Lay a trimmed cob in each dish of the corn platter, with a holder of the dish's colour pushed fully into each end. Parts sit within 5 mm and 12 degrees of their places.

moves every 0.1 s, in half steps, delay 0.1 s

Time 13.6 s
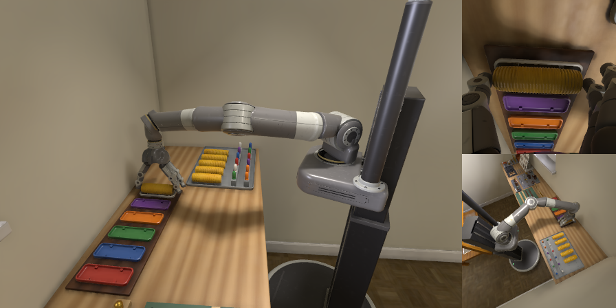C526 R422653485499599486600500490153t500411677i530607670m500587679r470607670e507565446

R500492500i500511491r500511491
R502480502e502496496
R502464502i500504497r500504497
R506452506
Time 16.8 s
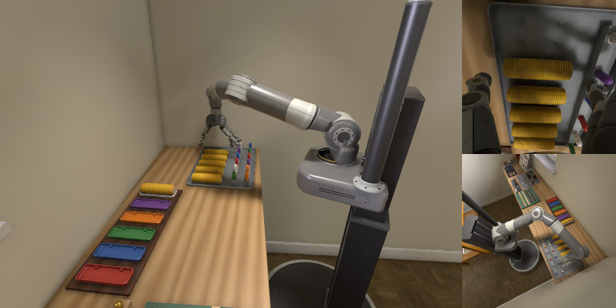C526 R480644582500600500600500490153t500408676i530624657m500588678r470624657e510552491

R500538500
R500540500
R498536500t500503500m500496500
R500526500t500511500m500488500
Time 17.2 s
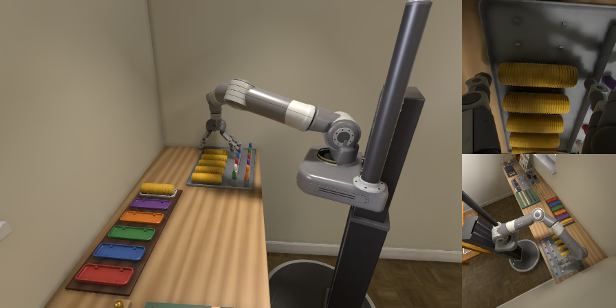C526 R480651582500600500600500490153t500408676i530624657m500588678r470624657e509556491

R500514500t500511500m500488500
R500506500t500510499m500489499
Rt500502500m500499500
Rt500499501i500499501m500495502r500499501
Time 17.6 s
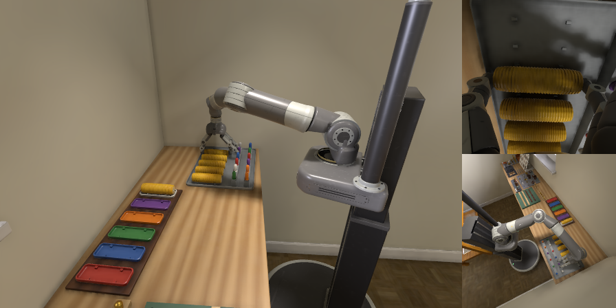C526 R480655582500600500600500490136t500418676i530624657m500578678r470624657e509558492

R502500500t500502502i500495504m500489503r500495504
R502500500t500505502i500491508m500487503r500491508
R500494500t500506502m500490502
R500484500t500510502i500492506m500488502r500492506
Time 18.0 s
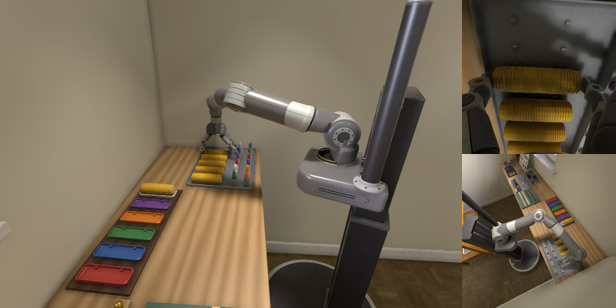C526 R480655582500600500600500490136t500417677i530620661m500575679r470620662e509558492

R500468500i500492506r500492506
R498452494i500492505m500488501r500492505
R495444466498500500500t500507501i500493504r500493504
R489446432496500500500
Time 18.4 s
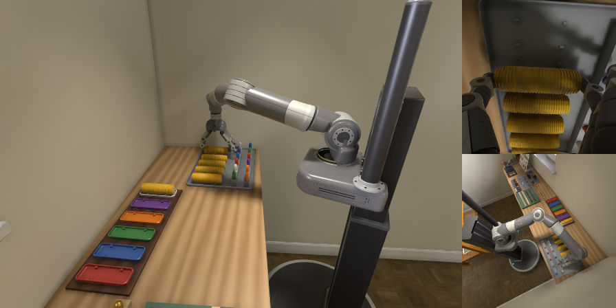C526 R480649581500600500600500490132t500419677i530610669m500575679r470610669e510554491

R480450404494500500500i500494503r500494503e501462426
R470456391492500500500i500493504r500493504
R464464385490500500500
R462468383488500500500i500495503r500495502
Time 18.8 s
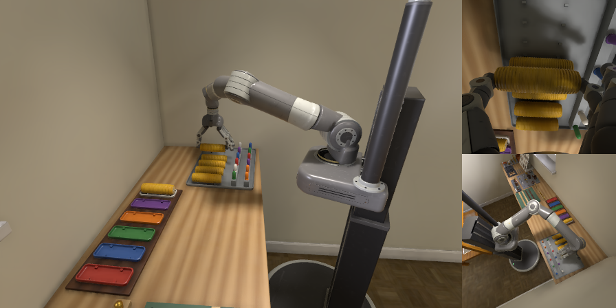C526 R475638562499600496600501490131t500420677i530602673m500574679r470602673e511545476

R460472383486500500500
R456478383486500500500t500507502i500498500r500497501
R454484383486500502500
R452486381484500502500e509492448
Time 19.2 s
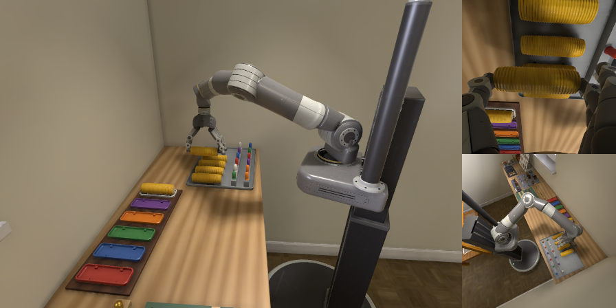C526 R467632537499599488599500490131t500419676i530597676m500573679r470596675e514538461

R450490383486500500500i500498501r500498501
R446494385486500500500
R446498387486500502500
R444500389486500502500
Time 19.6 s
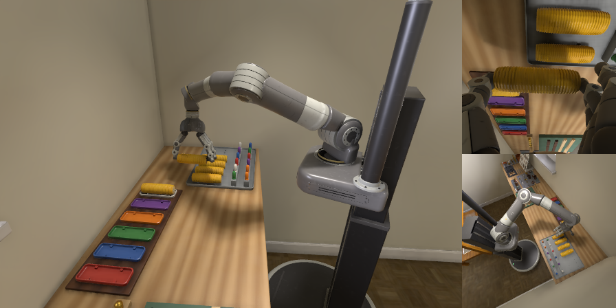C526 R456630510498598478599500490131t500419677i530595676m500573679r470595676e516537450

R440504391486500502500
R436510393486498502500
R432516399486500504500e488536482
R428522405486500504500
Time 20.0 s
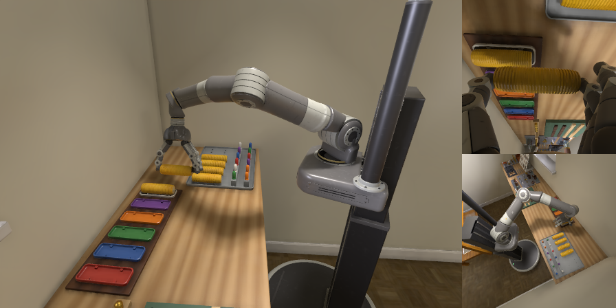C526 R442631485498595468600499490131t500419677i530594676m500573679r470594676e516540444

R426530418488500502500
R427536439490500502500
R441540465492500504500
R454540485
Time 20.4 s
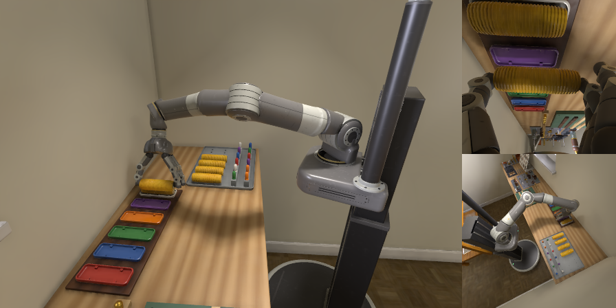C526 R427638467498592460600499490131t500419677i530594677m500573679r470594676e511552445

R474532497496502504500
R492522504
hold
R502500502
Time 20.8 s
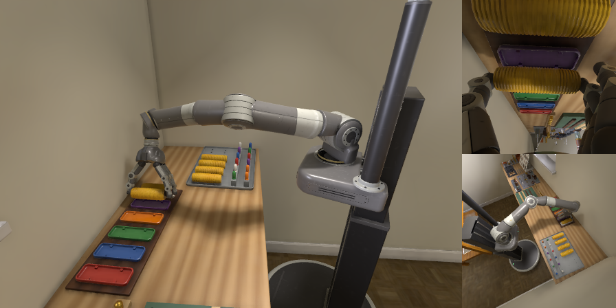C526 R420645464496591458599499490131t500419677i530594677m500573679r470594676e508559449

R500498502
hold
hold
hold
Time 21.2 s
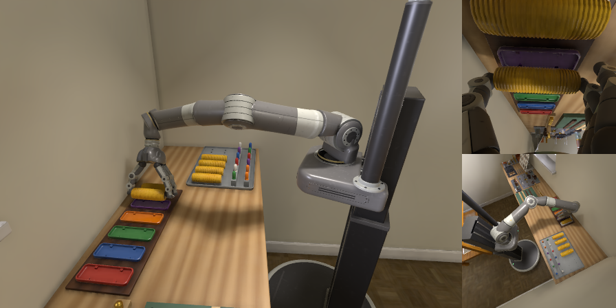C526 R420646464496590458599500490131t500419677i530594677m500573679r470594676e508559448

R500504500
R500512500
R500518502
R500520502
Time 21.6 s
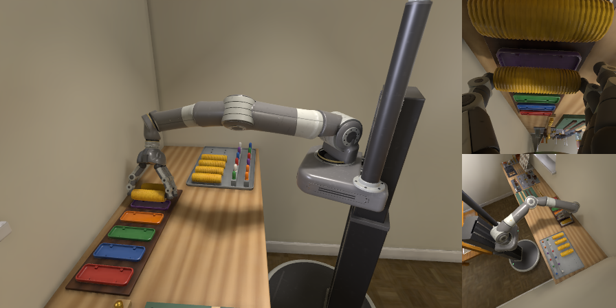C526 R420648464496591458599500490131t500419677i530594677m500573679r470594676e508560448

R500522500
R500522500t500506501m500492501
R500516500t500502500m500497500
R500506502t500499500m500501500
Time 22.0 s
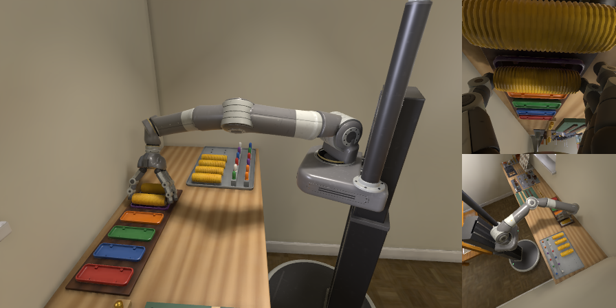C526 R420653464496590458599500490132t500419677i530594677m500574679r470594676e507563449

R502500500t500497500m500502500
R502500500t500497501m500503501
Rt500496501m500504501
Rt500493500i500515492m500511500r500515492
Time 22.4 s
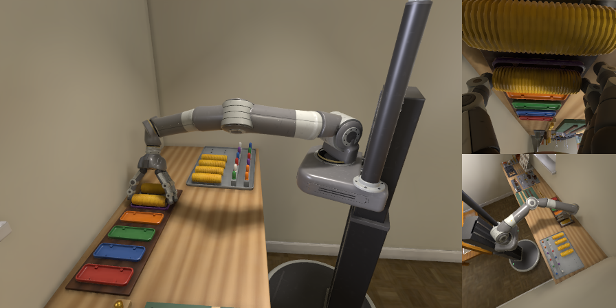C526 R420653464495590458599500490139t500415677i530594677m500578679r470594676e507563449

Ri500517491m500510499r500520489
Ri500520488r500523486
Ri500516489r500515489
R500492502i500512490m500501500r500510492
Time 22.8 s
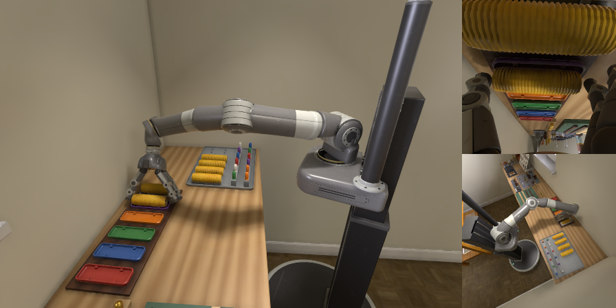C526 R420653464495590458599500490153t500409676i530614666m500588678r470617664e507563449

R500482504i500507494m500501500r500506495
R502464508i500504496e502488500
R508450516i500503497r500501499
R533448535502500500500i500505496
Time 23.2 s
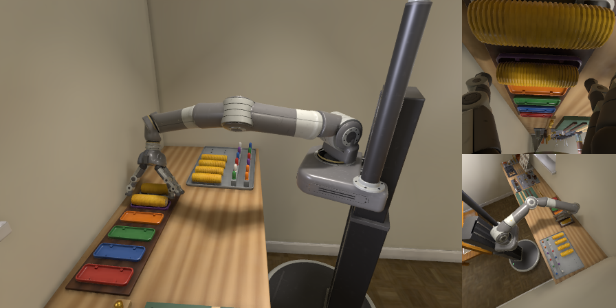C526 R420647466495591458599500490153t500409676i530620661m500589678r470624657e507561449

R561454557i500503497
R574462580504500498500i500505496r500502498
R576470596508498498500i500505496
R572478605510498496500e510464520
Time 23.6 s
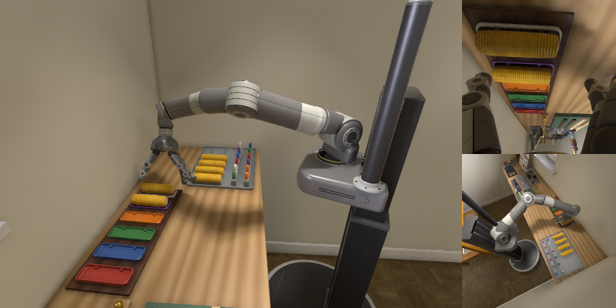C526 R433638480495592460599501489153t500409676i530621660m500589678r470623659e511549448

R568482609510500496500i500502498e503476526
R566486611510500496500
R566490613512500496500
R564492615512500498500
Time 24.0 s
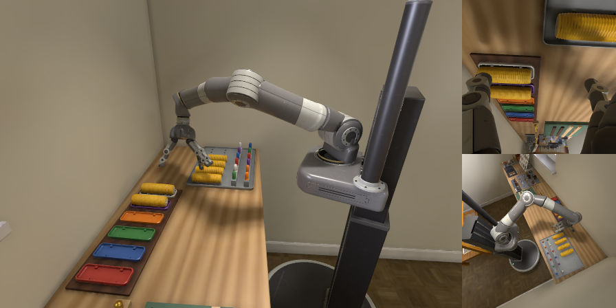C526 R448634504496594467599500490153t500409676i530624657m500589678r470623659e513542454

R562492613510500498500
R560496615510500496500e499498548
R558498615512498498500e497504550
R556502613512498498500e497506552
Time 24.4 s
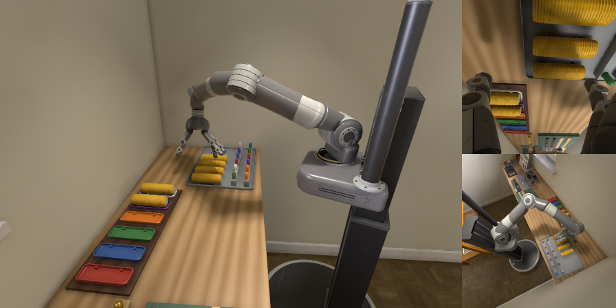C526 R462633530497597475599500490153t500409676i530624657m500589678r470623659e513539465

R558504613512500498500e497508556
R554512611510500498500e497514560
R548518605510500498500
R536528583508502498500
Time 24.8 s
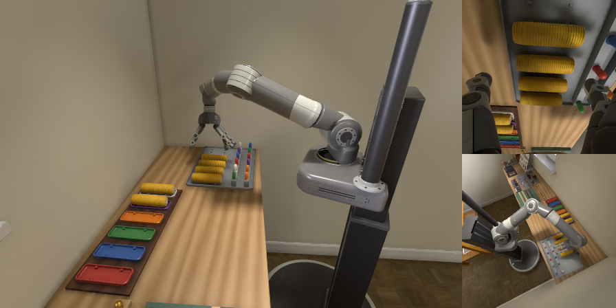C526 R474635555498598482600500491153t500409676i530624657m500589678r470623659e512541478

R523534558506502500500
R509534528
R502526506
R500514498502500500500
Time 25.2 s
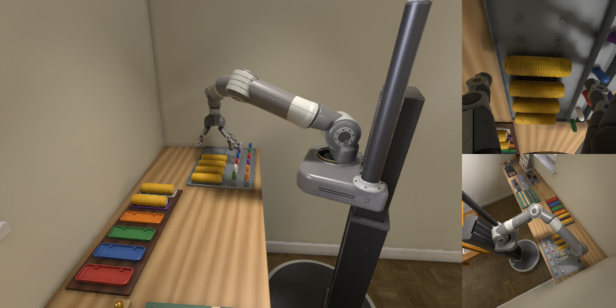C526 R478642566499599485599500490153t500409676i530624657m500589678r470623659e511546487

hold
hold
R498508498
R498518498
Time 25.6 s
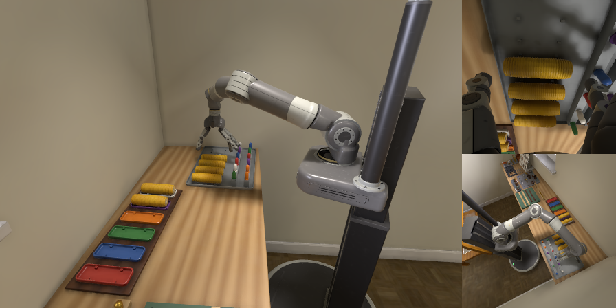C526 R478643566499599486599500490153t500409676i530624657m500589678r470623659e511547486

R498530496
R500536496
R500540496
R500536498t500503499m500496500r500502498
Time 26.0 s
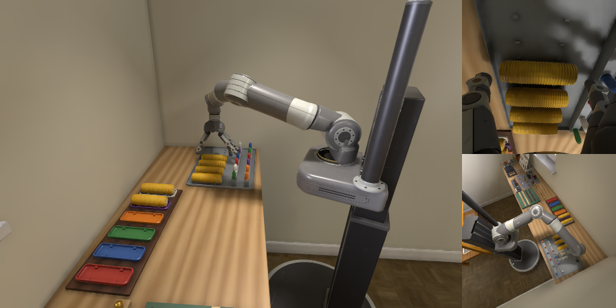C526 R478650565499599486600500490153t500409676i530624657m500589678r470623659e510550486

R500526500t500511499m500488500
R500516500t500511499m500488500
Rt500510500m500489500
Rt500503500m500499500
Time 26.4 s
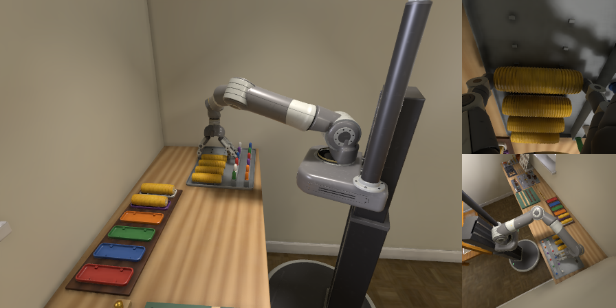C526 R478655565499599486599500490137t500418676i530624657m500579678r470622659e509553487

Rt500499502i500498501m500495502r500502498
R502500500t500502502i500494505m500489503r500498502
Rt500505502i500492506m500486503r500494505
R500494500i500492506m500489502r500492506
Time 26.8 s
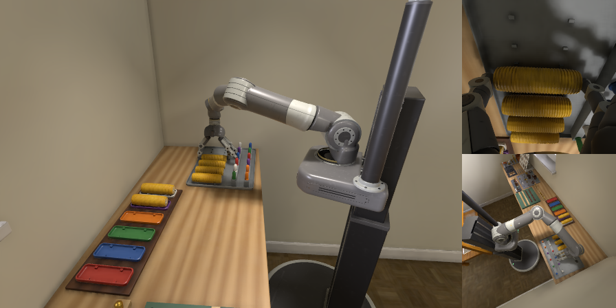C526 R478655565499599486599500490136t500417677i530621660m500576679r470620661e509553487

R500484500t500509502i500492506m500488502r500492506
R500468500i500492505m500489501r500494504e502490492
R498452494i500492505m500488501e504480488
R491440470i500492505
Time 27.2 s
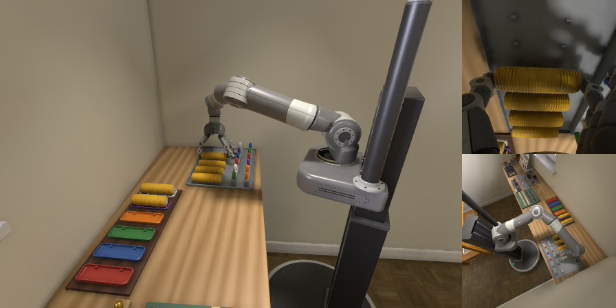C526 R478650565499599486599500490133t500419677i530610667m500575679r470607671e509552486

R483436442498500500500i500492505r500503498
R474444411496500500500i500492504
R466454393494500500500i500492504
R460464383492500500500i500493504r500503498
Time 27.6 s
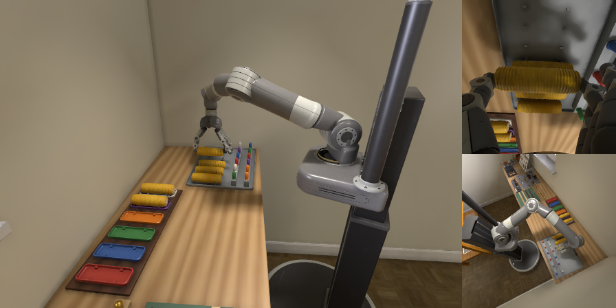C526 R473638550498599484599501490132t500419677i530600673m500574679r470605672e511543476

R458470379492500500500e513478426
R456478379490498500500e513486428
R456482381490498500500
R454486381490500500500
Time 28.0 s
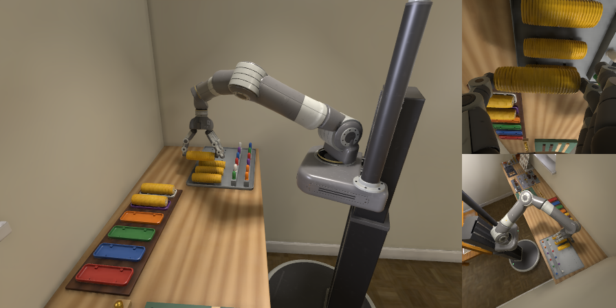C526 R464632523498598479599500490131t500419677i530595676m500574679r470605672e515537459

R452490379490500502500
R450492379490500502500
R450496381490500500500
R448500383490500500500e507516452
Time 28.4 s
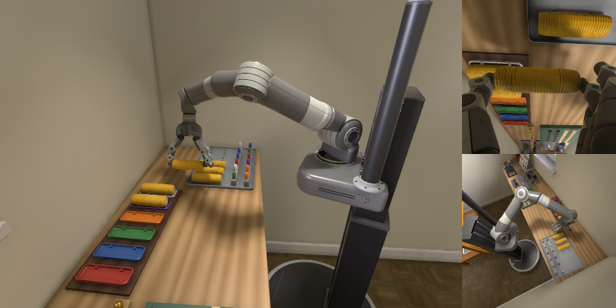C526 R454630496497596472599500490131t500419677i530595676m500574679r470605672e518536446

R446502385490500502500e503524454
R444506385490498502500e503524462
R440510387492500502500
R436516391492500502500
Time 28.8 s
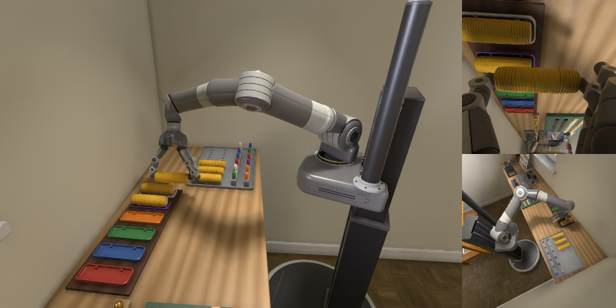C526 R441631470497594466600499490131t500419677i530595676m500574679r470605672e519540436

R432522395490500504500
R430530411490500504500
R431536431492500502500
R439540459494500502500
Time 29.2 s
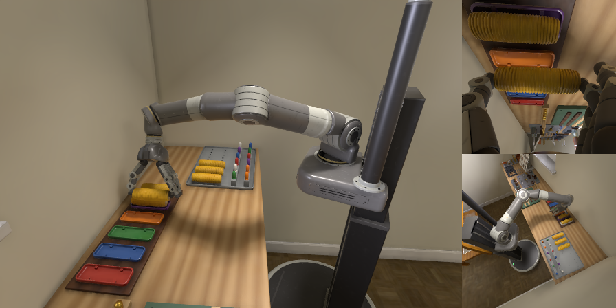C526 R426637448497592460600499490131t500419677i530595676m500574679r470605672e516550433

R452540483
R474530497498502504500
R492520502
R500510504
